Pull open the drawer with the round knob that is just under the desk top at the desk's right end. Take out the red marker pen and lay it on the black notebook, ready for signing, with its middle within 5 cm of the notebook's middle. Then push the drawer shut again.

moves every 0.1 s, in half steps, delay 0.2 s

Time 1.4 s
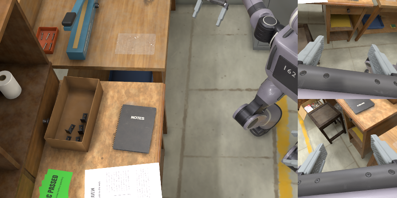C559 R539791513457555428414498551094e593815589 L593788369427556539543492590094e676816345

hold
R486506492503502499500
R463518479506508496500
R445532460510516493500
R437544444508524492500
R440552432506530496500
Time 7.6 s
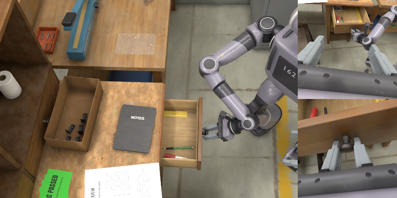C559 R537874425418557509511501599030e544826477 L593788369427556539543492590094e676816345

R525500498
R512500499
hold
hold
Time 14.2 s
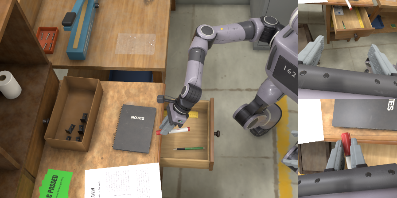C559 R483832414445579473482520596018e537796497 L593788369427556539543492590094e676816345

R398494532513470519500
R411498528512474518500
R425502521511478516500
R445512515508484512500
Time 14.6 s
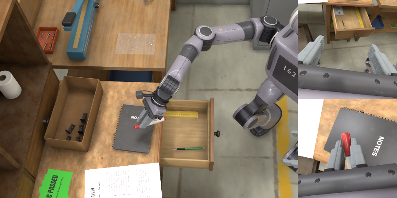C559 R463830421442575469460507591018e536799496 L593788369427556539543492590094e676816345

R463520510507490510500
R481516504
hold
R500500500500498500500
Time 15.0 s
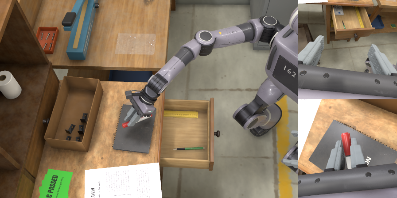C559 R454833424440573467452500588018e537802493 L593788369427556539543492590094e676816345

hold
hold
R501512498
R501524498498502499500
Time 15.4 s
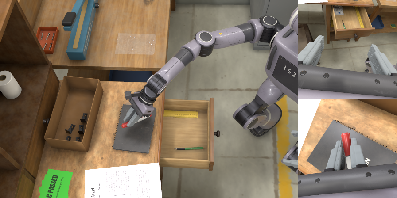C559 R454833424440573467451500587018e537802493 L593788369427556539543492590094e676816345

R498528499
R498524499
R496524498
R497526497
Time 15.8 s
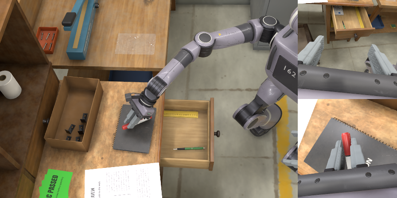C559 R454839423440573467452501588018e536804493 L593788369427556539543492590094e676816345

R497526497
R496522498
R497514501
hold
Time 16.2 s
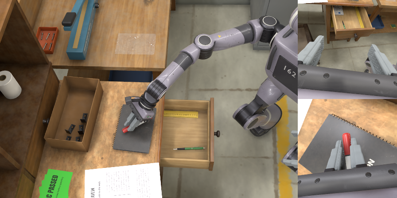C559 R453843423440573467452501588017e536806492 L593788369427556539543492590094e676816345

hold
R500504500501500498515
R502496501500500500500
R506470501
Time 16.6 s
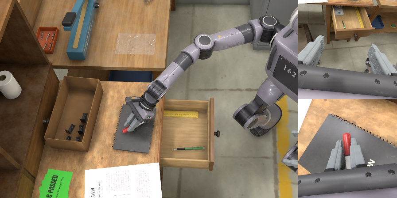C559 R453843423440573466452501588017e536806492 L593788369427556539543492590094e676816345

R517444501
R546446490500504500500
R576470477500508500500
R595494472500510500500
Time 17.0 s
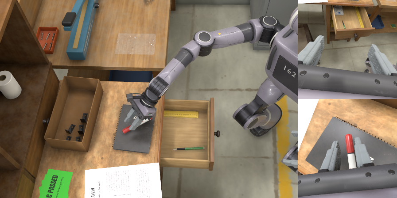C559 R460834421439573468453501589032e536802496 L593788369427556539543492590094e676816345

R602510477503512499468
R607516491503516499500e501478512
R609516500500518500500e502476510
R610514507500520500500
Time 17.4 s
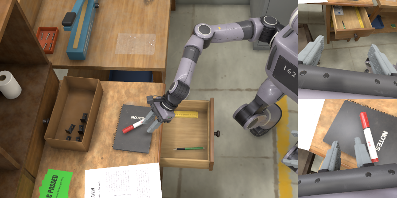C559 R482836418436572474463500593032e536797501 L593788369427556539543492590094e676816345

R610514507500522500500
R613514506502522501500
R612514508502522501500
R610516507500522500500
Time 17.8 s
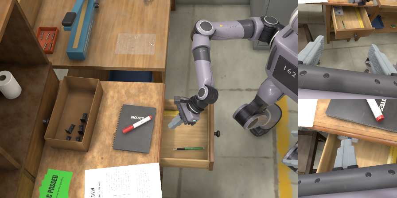C559 R503838419433572482475500597000e537793500 L593788369427556539543492590094e676816345

R610516507500522500500
R612520508502522501500
R613526506502522501500e529494434
R609536507501520503500e541480428
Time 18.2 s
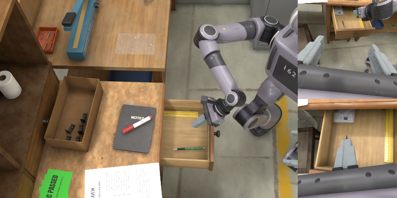C559 R526841420430571493491501600000e540792490 L593788369427556539543492590094e676816345

R604544507501520503500e553470425
R595560507501520503500e561476422
R580574507502518505500e556506424
R552590506502512505500e536540437
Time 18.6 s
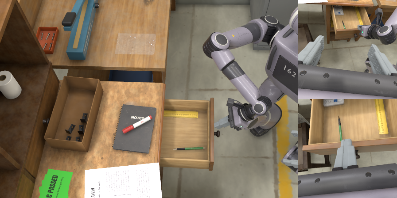C559 R550853422427568505507501600000e550788475 L593788369427556539543492590094e676816345

R527600503500508504500
R508588501500504504500
R499564502
R497534501499500502500
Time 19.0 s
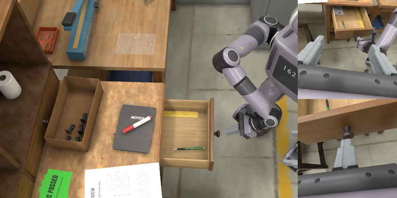C559 R555870422425565509512500599000e556798464 L593788369427556539543492590094e676816345

hold
hold
hold
R481500503
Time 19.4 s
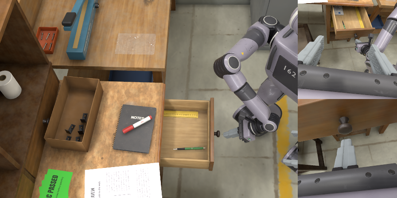C559 R555874422424564509512501599000e556801462 L593788369427556539543492590094e676816345

R461502505502498501500
R444502508
R433500508
R411500509
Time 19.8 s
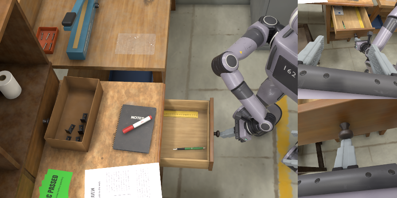C559 R549875423424564509511500599000e553800466 L593788369427556539543492590094e676816345

R395500510
R386500511
R388500511
R390500512e467512549
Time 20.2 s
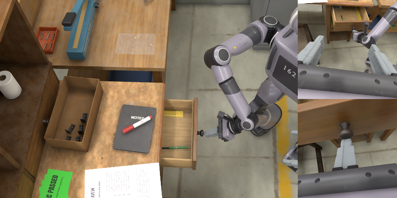C559 R528875426424564509511500599000e546799475 L593788369427556539543492590094e676816345

R390500512e470516548
R390500512
R395500510e481520533
R415500508e483528528
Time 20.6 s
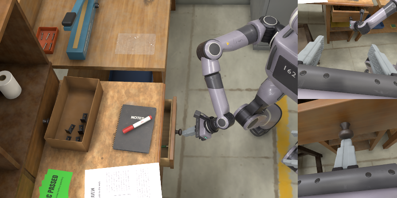C559 R505875428424565509511499599000e540802484 L593788369427556539543492590094e676816345

R440500506
R465500504
R477500503
R484500502
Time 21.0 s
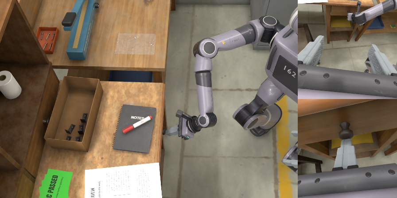C559 R491875430424564509511499599000e538806488 L593788369427556539543492590094e676816345

R484500502
hold
R496500500
hold
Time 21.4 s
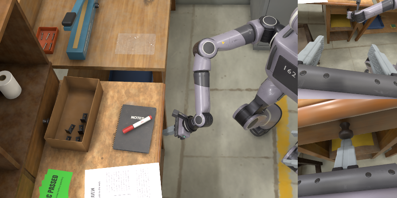C559 R489875430424564509511499599000e538806488 L593788369427556539543492590094e676816345

hold
R516494498
R539488495500500500540
R565476492498500499540
R574462491500500500540
R576454492500500500540
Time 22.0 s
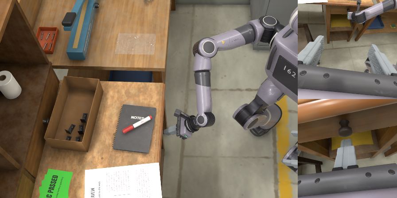C559 R494873430424564509511499599000e538804488 L593788369427556539543492590094e676816345

R571454492500500500540
R555462494500500500540
R538472497501500498535
R521484498
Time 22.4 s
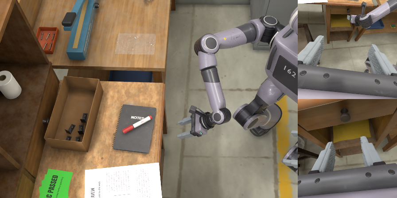C559 R509864428424564508511500599074e540798487 L593788369427556539543492590094e676816345

hold
hold
hold
hold
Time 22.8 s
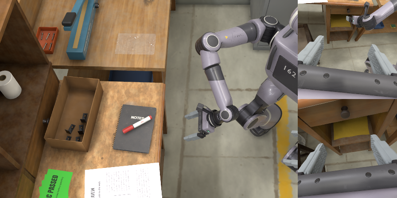C559 R513861427424565508511500599094e540796487 L593788369427556539543492590094e676816345

hold
hold
hold
hold
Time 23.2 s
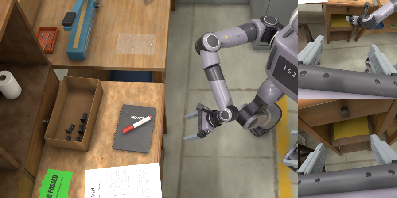C559 R513861427424565508511500599094e540796487 L593788369427556539543492590094e676816345

hold
hold
hold
hold
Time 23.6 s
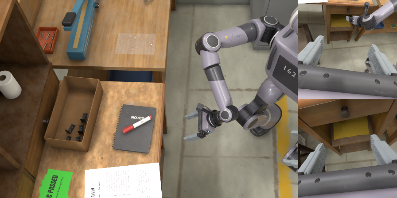C559 R513861427424565508511500599094e540796487 L593788369427556539543492590094e676816345

done
